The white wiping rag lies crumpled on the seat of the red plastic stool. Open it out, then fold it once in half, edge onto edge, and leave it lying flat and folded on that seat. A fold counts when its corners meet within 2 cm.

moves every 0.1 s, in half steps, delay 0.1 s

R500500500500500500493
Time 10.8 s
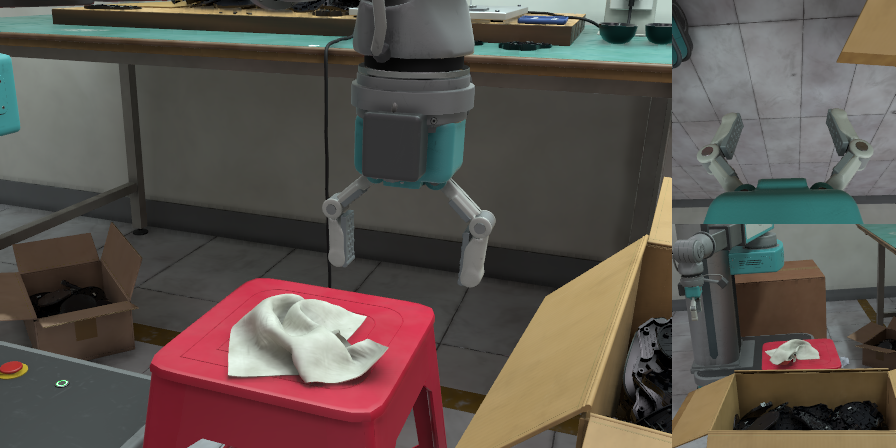C519 R510547353500600500593500464070e490498368

R500500523499510502500
R498500559500526504484
R498498591499542509500
R498498612498552511484
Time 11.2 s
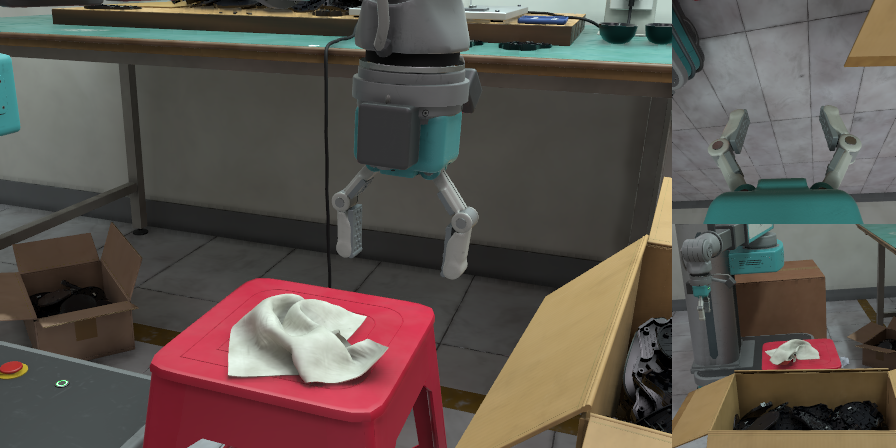C519 R509547364497600500585503447054e490498379

R498498624497554510500
R497498625497556510483
R498498624497556510500
R499498622495556509486
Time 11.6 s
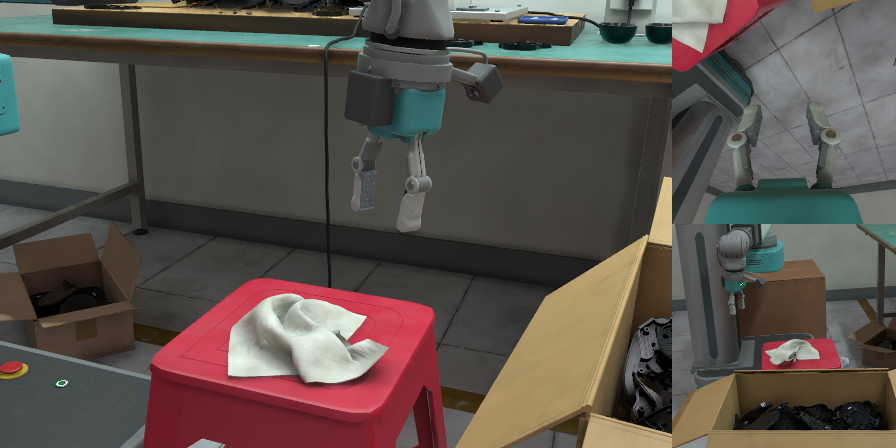C519 R509546391489599500556506417034e492498402

R499498622494556510500
R498496624494556510484
R499496622492556509500
R498496624490556510487
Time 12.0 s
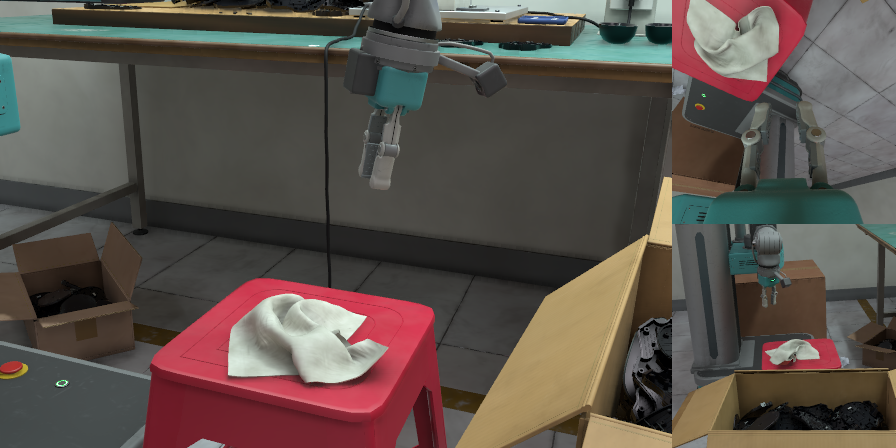C519 R508546418482598500516503401015e493498425

R500496625490556510500
R501496623490554510488
R500496608491548508500
R499496590492540507500
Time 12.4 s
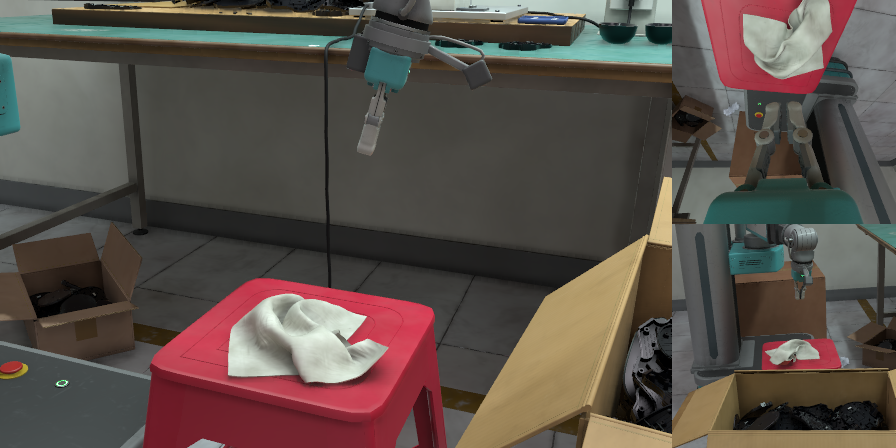C519 R508545444475597500477494403000e495498447

R501498558495526504500
R500498523499512502500
hold
hold
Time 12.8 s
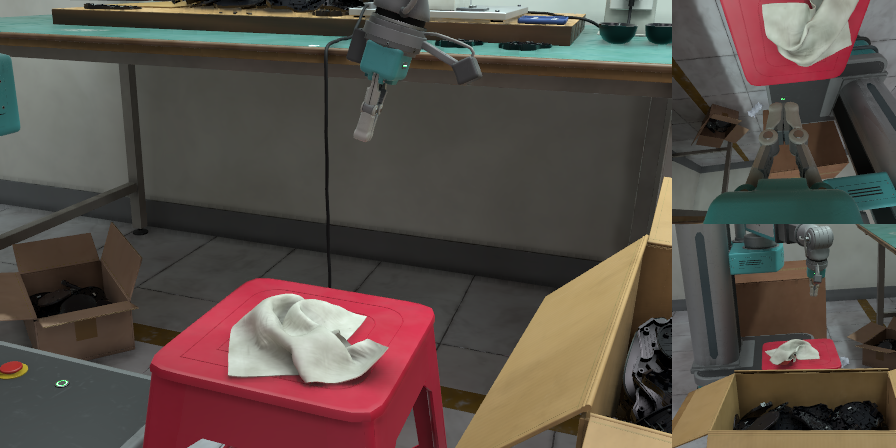C519 R508545452473596501465491407000e496498453

hold
R501502498
R500510500e501510498
R502520501e502522501
R502532501e502532501
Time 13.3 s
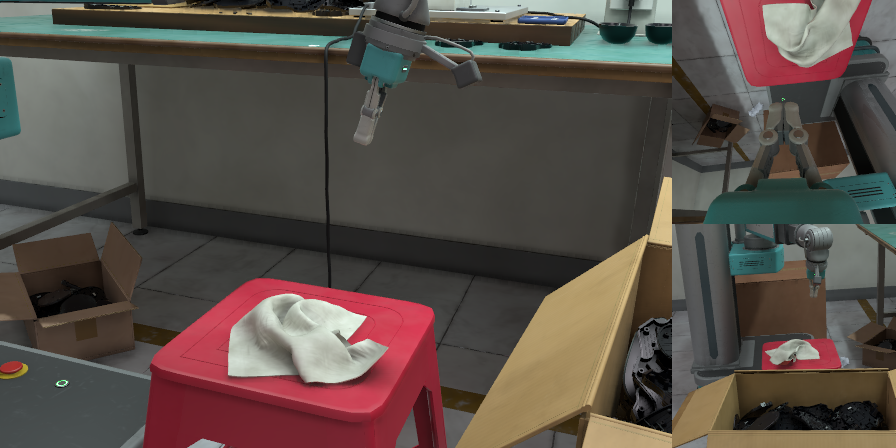C519 R508547452473596501465491407000e496500453

R500542500e500540500
R498550499e497544501
R500556500e496544500
R500556500e497544501
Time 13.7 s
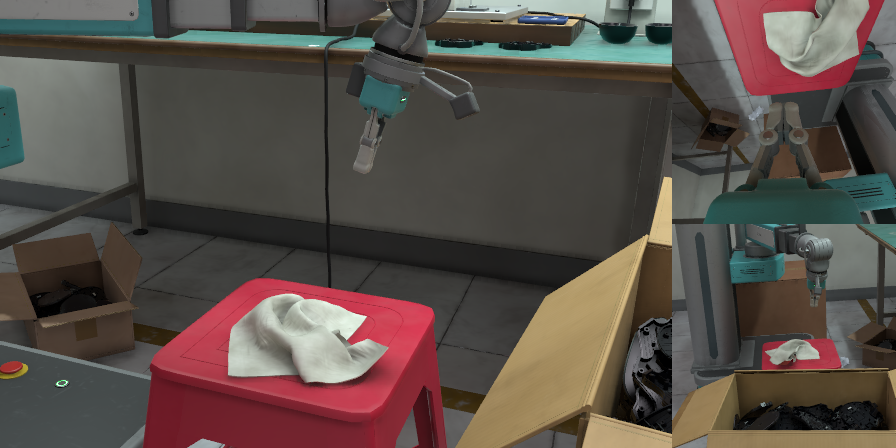C519 R508557452474596501465491407000e496510453

R500556500e500544500
R500554500e500542500
R500554500e500544500
R500556500e500542500
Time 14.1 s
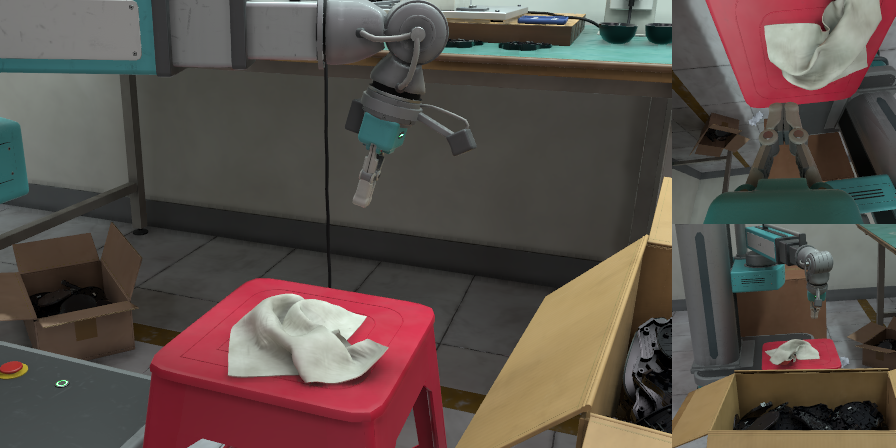C519 R508567452474596501465491407000e496520453

R500556500e500544500
R500554500e500542500
R500554500e500544500
R500556500e500542500
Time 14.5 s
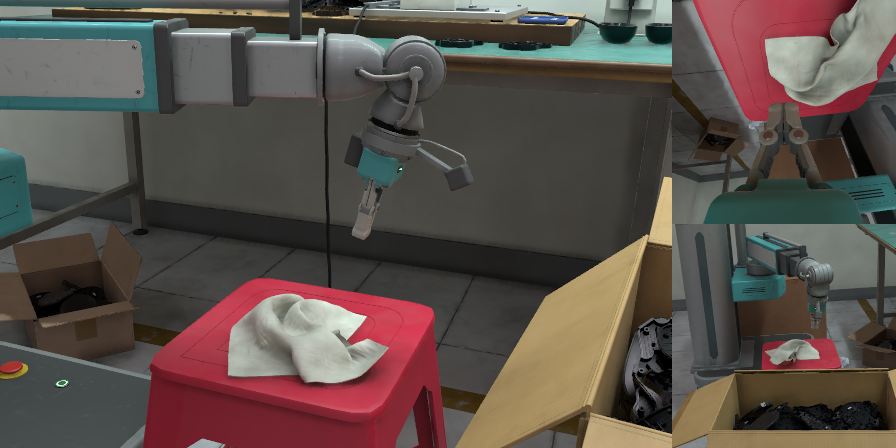C519 R508577452474596501465491407000e496530453

R500554500e500544500
R500554500e500544500
R500556500e500544500
R500556500e500544500
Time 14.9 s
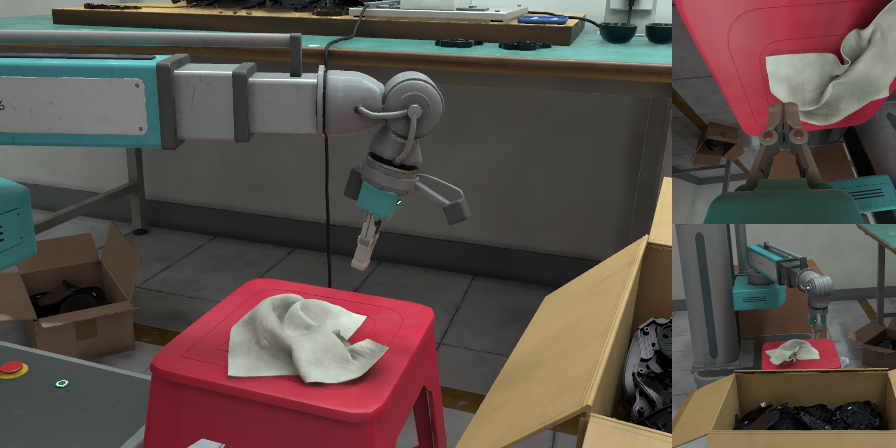C519 R508587452474597501465491407000e496540453

R500554500e500544500
R500552500e502544501
R500546500e504544500
R500536500e504538500
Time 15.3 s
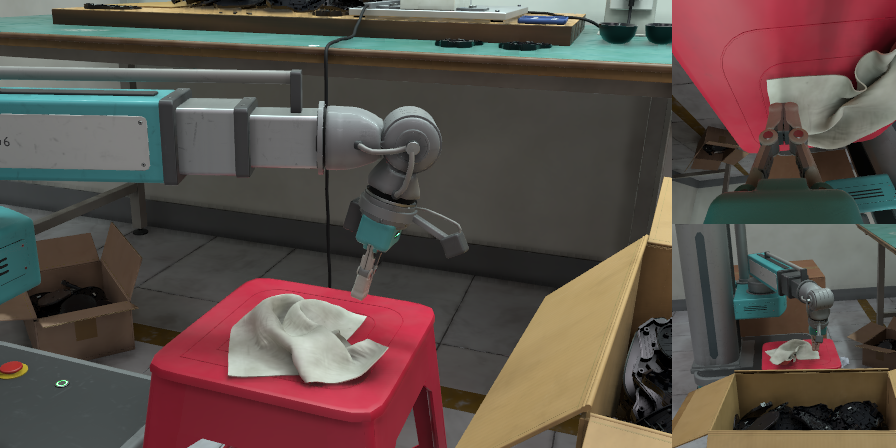C519 R508597452473596501465491407000e496550453

R500520500e503522499
R500506500e502508501
R500500500
hold
hold
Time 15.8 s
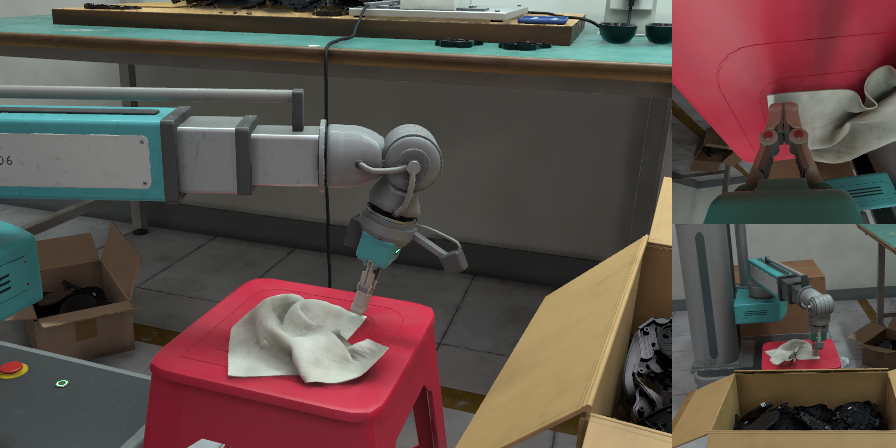C519 R508599452473596501465491407000e496552453

hold
R500502500
R500504500
R500504500
R500506500
R500508500
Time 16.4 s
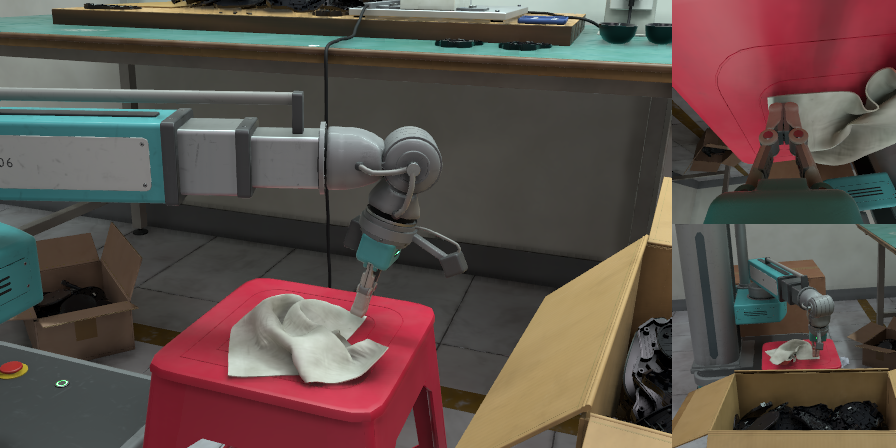C519 R508600452473596501465491407000e496553453

R500508500
R500508500
R500508500
R500500500
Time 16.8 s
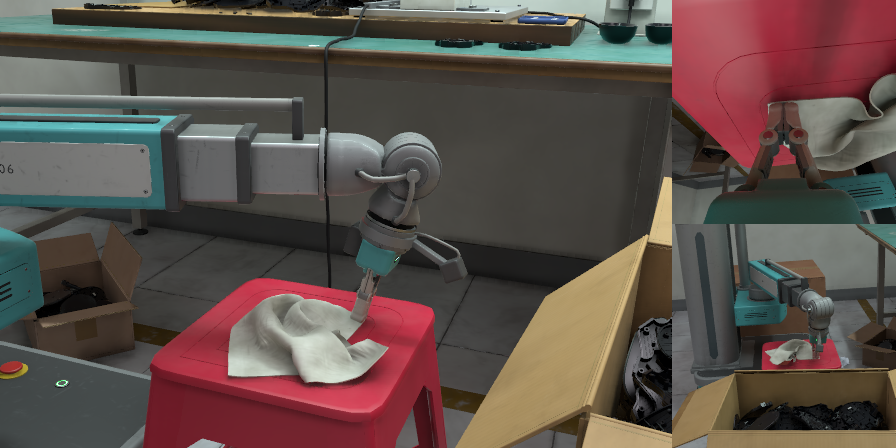C519 R508602452473596501465491407000e496555453

hold
hold
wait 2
R502500501
R513500505
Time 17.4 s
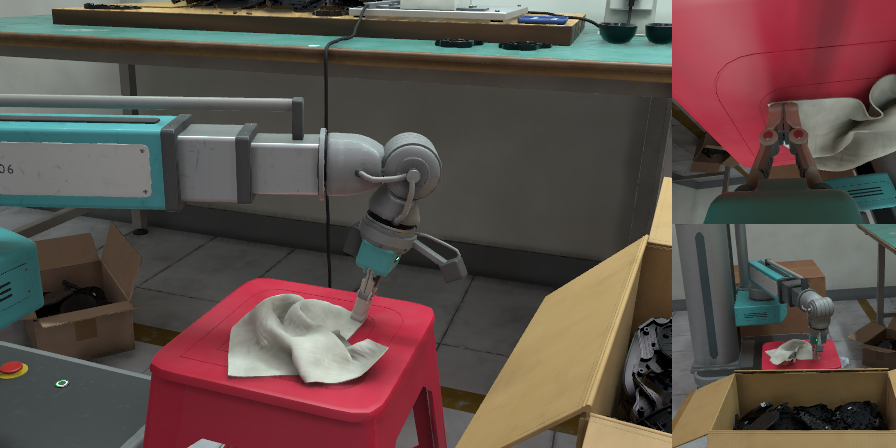C519 R508602452473596501465491407000e496555453

R526500511
R538500515
R544500516
R546500517
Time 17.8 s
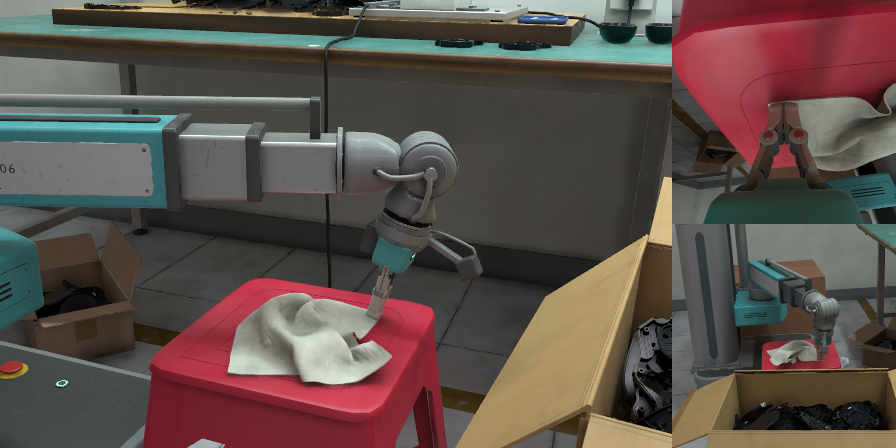C519 R515602455473596501465491407000e503555455

R547500518
R547500518
R546500517
R539500513
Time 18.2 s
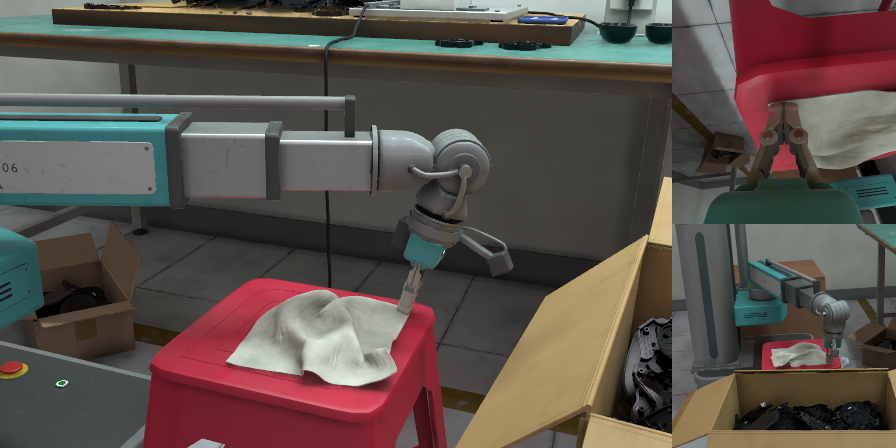C519 R524602458473596501465491407000e511555458

R531500511
hold
R505500503
hold
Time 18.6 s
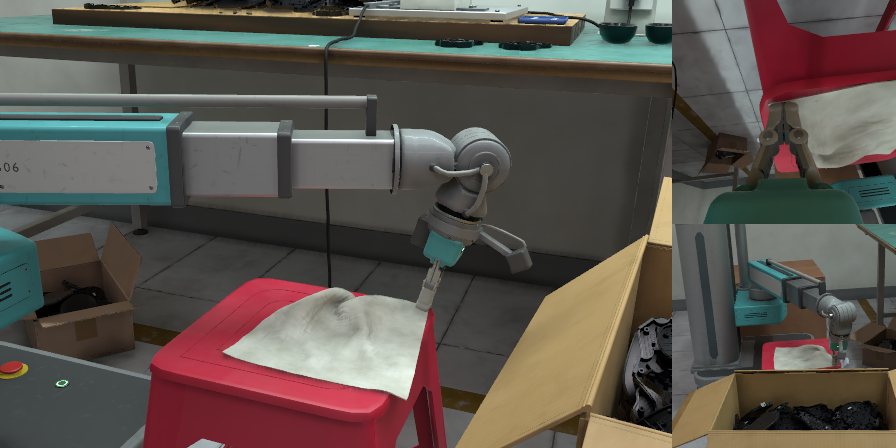C519 R529602460473596501465491407000e517555460

hold
R499492497504500514500
R499486495508502526500
R500488493521504516500
